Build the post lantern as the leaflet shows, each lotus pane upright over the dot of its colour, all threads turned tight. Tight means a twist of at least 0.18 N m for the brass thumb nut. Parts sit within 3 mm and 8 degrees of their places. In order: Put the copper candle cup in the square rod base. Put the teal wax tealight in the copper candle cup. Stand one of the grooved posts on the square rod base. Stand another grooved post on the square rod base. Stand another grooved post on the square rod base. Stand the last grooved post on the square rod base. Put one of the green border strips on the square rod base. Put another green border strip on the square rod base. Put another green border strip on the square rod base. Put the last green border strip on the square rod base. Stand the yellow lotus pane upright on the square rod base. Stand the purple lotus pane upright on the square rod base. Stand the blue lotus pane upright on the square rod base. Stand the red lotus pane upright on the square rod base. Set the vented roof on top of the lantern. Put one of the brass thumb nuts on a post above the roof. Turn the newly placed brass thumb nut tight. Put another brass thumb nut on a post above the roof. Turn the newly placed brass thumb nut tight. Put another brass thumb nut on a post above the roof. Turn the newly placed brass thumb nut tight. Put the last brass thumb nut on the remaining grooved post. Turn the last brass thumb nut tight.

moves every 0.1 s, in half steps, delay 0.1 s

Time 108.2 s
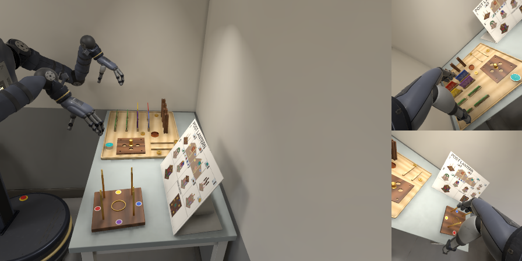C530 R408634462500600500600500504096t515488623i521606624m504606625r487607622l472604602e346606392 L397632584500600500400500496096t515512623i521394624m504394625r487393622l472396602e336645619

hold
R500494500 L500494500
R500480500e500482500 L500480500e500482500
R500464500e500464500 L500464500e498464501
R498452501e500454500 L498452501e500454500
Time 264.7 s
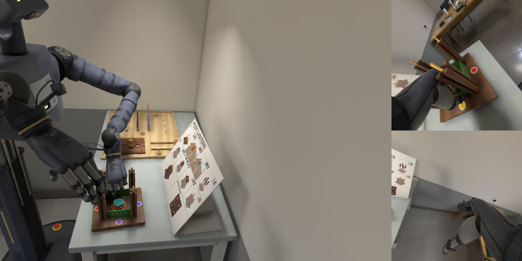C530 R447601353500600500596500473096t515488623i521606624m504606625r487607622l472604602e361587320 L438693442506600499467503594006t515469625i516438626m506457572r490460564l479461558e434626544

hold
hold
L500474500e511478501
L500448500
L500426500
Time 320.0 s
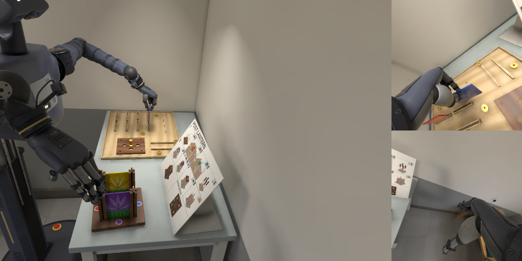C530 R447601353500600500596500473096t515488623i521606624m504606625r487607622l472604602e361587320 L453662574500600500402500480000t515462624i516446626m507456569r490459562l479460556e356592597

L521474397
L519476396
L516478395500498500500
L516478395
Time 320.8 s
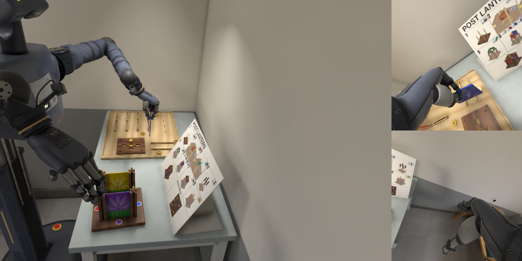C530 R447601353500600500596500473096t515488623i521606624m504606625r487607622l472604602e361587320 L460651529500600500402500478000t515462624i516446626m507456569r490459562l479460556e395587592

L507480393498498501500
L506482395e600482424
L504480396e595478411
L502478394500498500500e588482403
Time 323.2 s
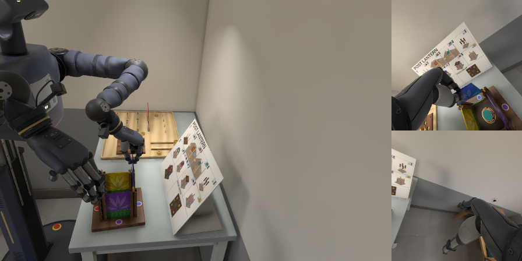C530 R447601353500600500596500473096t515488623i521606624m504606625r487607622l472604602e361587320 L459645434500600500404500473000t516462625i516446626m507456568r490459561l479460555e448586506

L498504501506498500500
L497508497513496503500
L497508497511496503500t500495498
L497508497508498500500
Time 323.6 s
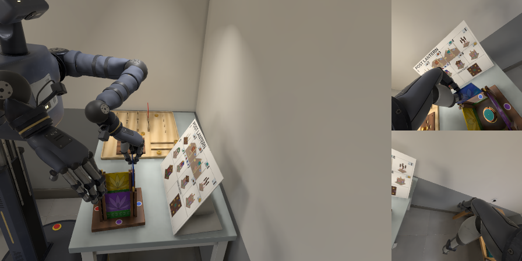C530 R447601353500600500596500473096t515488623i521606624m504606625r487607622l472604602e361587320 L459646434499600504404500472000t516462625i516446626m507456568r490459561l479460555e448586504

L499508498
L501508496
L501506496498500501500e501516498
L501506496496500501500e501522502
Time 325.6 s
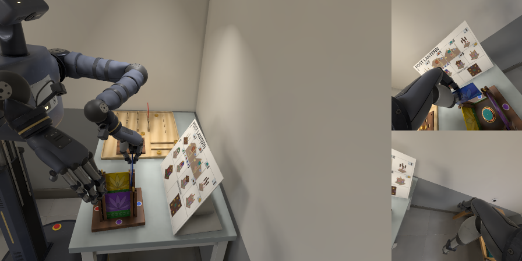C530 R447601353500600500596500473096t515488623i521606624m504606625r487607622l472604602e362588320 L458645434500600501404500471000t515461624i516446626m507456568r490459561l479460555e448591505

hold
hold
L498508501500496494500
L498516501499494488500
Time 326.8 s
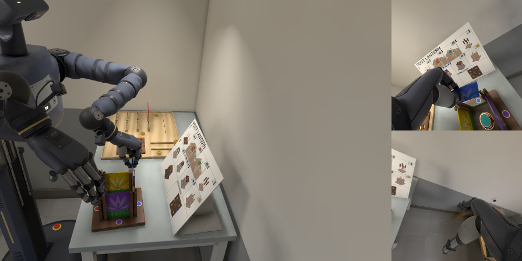C530 R447601353500600500596500473096t515488623i521606624m504606625r487607622l472604602e362588320 L459649433509600499406508466000t516461624i516446626m507456568r490459561l479460555e447593503

L497510511491500498500e500530523
L497510511493500498500t499497499i501505498e500524515
L498508509e500514506
Le500510506
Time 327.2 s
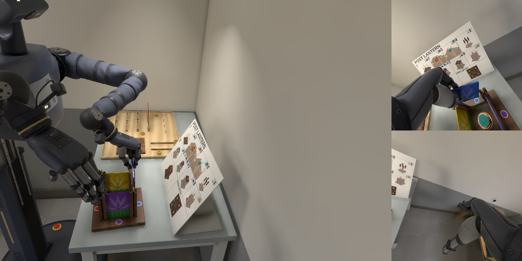C530 R447601353500600500596500473096t515488623i521606624m504606625r487607622l472604602e361587320 L458652435511599494406508466000t516462624i516446626m507456568r490459561l479460555e448598506

hold
hold
L500492500
L500484500
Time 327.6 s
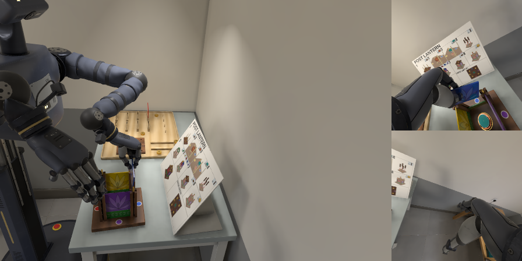C530 R447601353500600500596500473096t515488623i521606624m504606625r487607622l472604602e361587320 L458651435511599494406508466000t516462624i516447625m507456568r490459561l479460555e447599507

L500480500
L500478500
L500478500
L498480501
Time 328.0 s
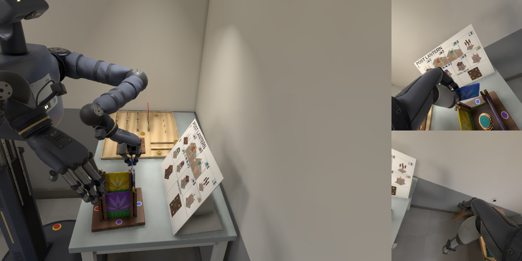C530 R447601353500600500596500473096t515488623i521606624m504606625r487607622l472604602e361587320 L458647435511599494406508466000t515462624i516447625m507456568r490459561l479460555e448598507

L498482501
L500484500
L500490500
hold
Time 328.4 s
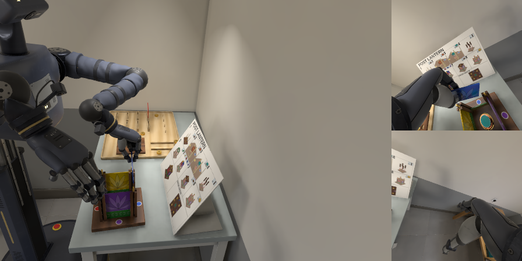C530 R447601353500600500596500473096t515488623i521606624m504606625r487607622l472604602e361587320 L458644435511599494406508466000t515462624i516447625m507456568r490459561l479460555e448596507

hold
L499502504492498500500t500494498i501506498e502492514
Re500500500 L498502509483498498500t500492498i501508498m500500499r500499498l500500499e503488526
L497504513476496496500t500491497i501509497m500500497r500500497l500500498e503488536
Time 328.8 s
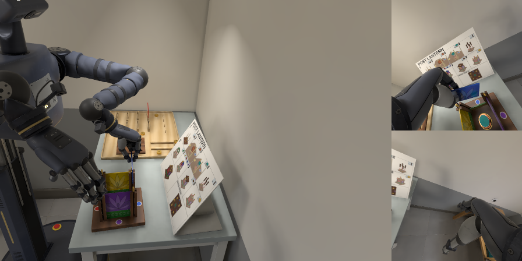C530 R447601353500600500596500473096t515488623i521606624m504606625r487607622l472604602e361586320 L458644435511599490407507465000t515462624i516447625m507456568r490459561l479460555e448595508

L498506515470496497500r500500497e501502545
Re500498500 L497506513470498497500m500500497r499499497l500499498e498516550
L497506511475498498500t501492498m500499498l500499498
L498504509483498498500
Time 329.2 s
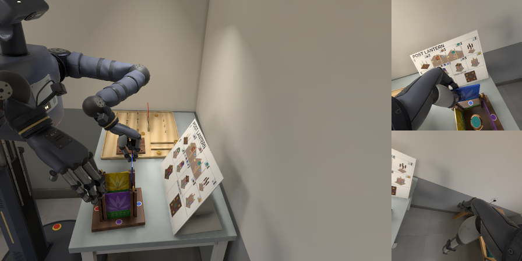C530 R447601353500600500596500473096t515488623i521606624m504606625r487607622l472604602e361588320 L457645437514594470407502462000t515461624i516447626m507456564r490458557l478459552e448595518

L497504505489498499500
hold
L500500500
hold
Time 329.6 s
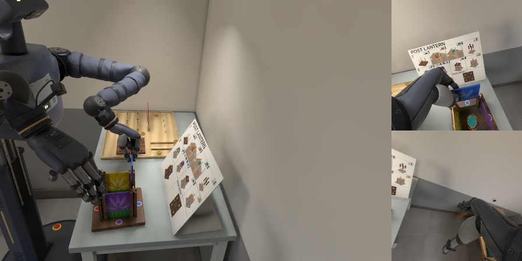C530 R447601353500600500596500473096t515488623i521606624m504606625r487607622l472604602e361587320 L457645437515592464408500461000t515461624i516447626m507455563r490458557l478459551e448598522

hold
L500506500501498498500
L501514498
L501518498503496497500
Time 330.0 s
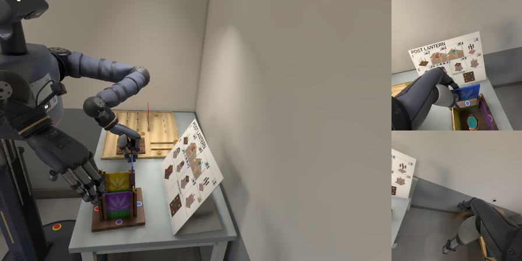C530 R447601353500600500596500473096t515488623i521606624m504606625r487607622l472604602e361587320 L457646437516592464408501461000t515461624i516447626m507455563r490458557l478459551e448598522

L501516498
L499510498502498499500
hold
hold
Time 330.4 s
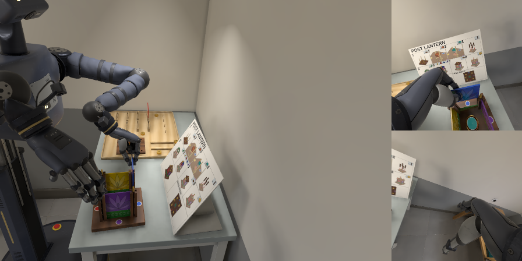C530 R447601353500600500596500473096t515488623i521606624m504606625r487607622l472604602e361587320 L458649437518592466409502459000t515461624i516447626m507455563r490458557l478459551e448600519

hold
L500504500
L500508500502498501500
L499508498
L501504496
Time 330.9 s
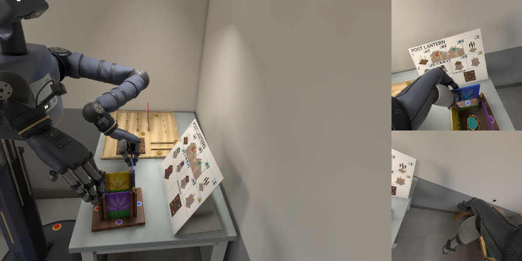C530 R447601353500600500596500473096t515488623i521606624m504606625r487607622l472604602e361587320 L458650437517593467409502458000t515461624i516447626m507455563r490458557l478459551e448601519

L501504496
L501504496498500499500
L500506500495500497500
L497508505493502498500
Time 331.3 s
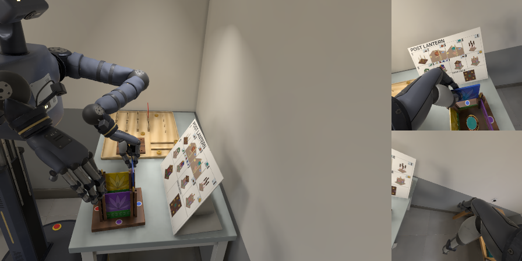C530 R447601353500600500596500473096t515488623i521606624m504606625r487607622l472604602e361587320 L458651436517593467409502458000t515461624i516447626m507455563r490458557l478459551e447601518

L498508507494500500500
L498508507494500500500
L498508507493500498500
L499508504
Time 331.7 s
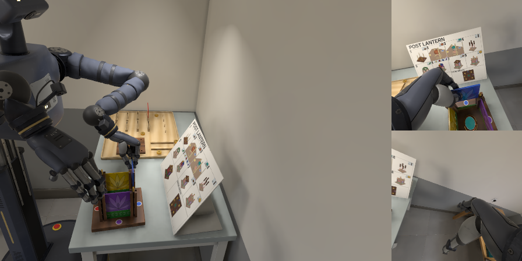C530 R447601353500600500596500473096t515488623i521606624m504606625r487607622l472604602e361587320 L458653437518591463409501458000t515461624i516447626m507455563r490458557l478459551e447603521

L499506504
L501502502498500501500t502491497m500500499r500499499e501494502
hold
hold
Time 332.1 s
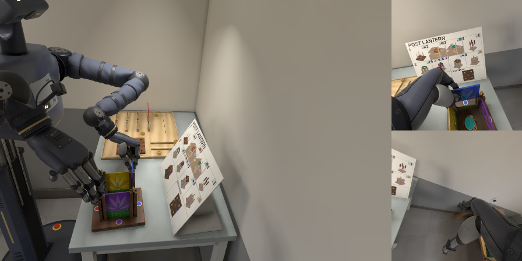C530 R447601353500600500596500473096t515488623i521606624m504606625r487607622l472604602e361587320 L457654437519590461409501458000t515461624i516447626m507455563r490458556l478459551e447604522

L500510500
L500522500
L500530500
L501530502
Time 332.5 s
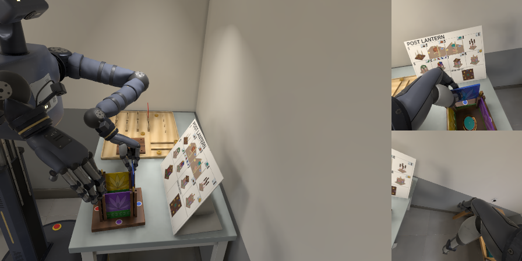C530 R447601353500600500596500473096t515488623i521606624m504606625r487607622l472604602e361587320 L458657437519590460409501458000t515461624i516447626m507455563r490457556l478459551e447605522

L501524502
L499520502
L498512501
hold
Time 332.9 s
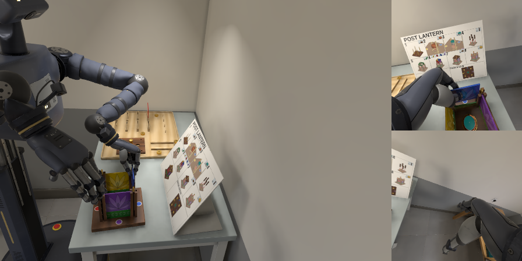C530 R447601353500600500596500473096t515488623i521606624m504606625r487607622l472604602e361587320 L458662437519590460409501458000t515461624i516447626m507455563r490457556l478459551e446609522

hold
hold
L501502498509500502500t501493498i501507498
L501504498516500504500t501494498m500500501r500500501e505484472
L501504496520500505500t501495498i501506498m500500502l501500501
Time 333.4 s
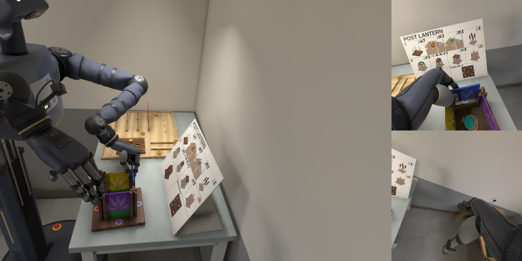C530 R447601353500600500596500473096t515488623i521606624m504606625r487607622l472604602e361587320 L458663437518591463409501458000t515461624i516447626m507455563r490457556l478459551e446609521

L501504496522500507500r500501502
L501504496522500507500i501505498m500501502r500501502l501501502
L501504498524500506500t501495499m500501502
L499506496527500508500r500500501
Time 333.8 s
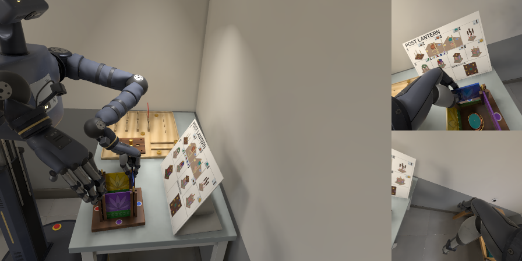C530 R447601353500600500596500473096t515488623i521606624m504606625r487607622l472604602e361587320 L458664437514596477409504459000t515462624i516447626m507455565r490458558l479459552e447606514

L501506496529500507500m500500502r500500501l500500501e495506458
L501506496529500507500e492518461
L501508496529500507500i501504499e490522461
L501506496529500507500t501496499r500500501e488526460
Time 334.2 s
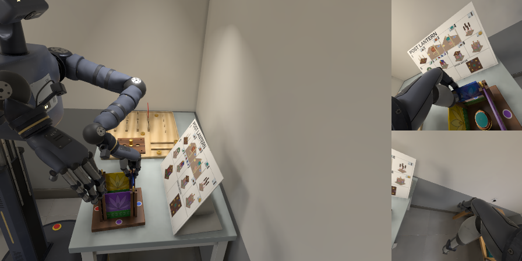C530 R447601353500600500596500473096t515488623i521606624m504606625r487607622l472604602e361587320 L458666437509600498409507460000t515462624i517447626m507456567r490458559l479460554e446607505

L500508494529500507500e486526460
L500508494527500508500
L501508496524500506500
L501508498524500506500e493482458
